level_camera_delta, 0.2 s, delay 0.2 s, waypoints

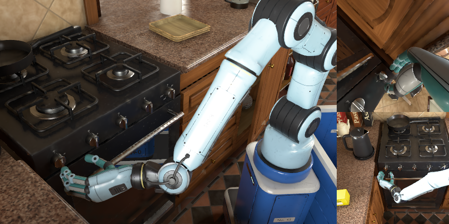R -227 622 587, -75 0 66, -64 26 -72, 45, tips 18 24 148, 25 87 149, 5 88 149, -15 88 145, -33 90 130. Camera 1469, 0 60 80, 100 -1 0

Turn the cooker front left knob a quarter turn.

R458514519499500500500t500500500i500500500m500500500l500500500
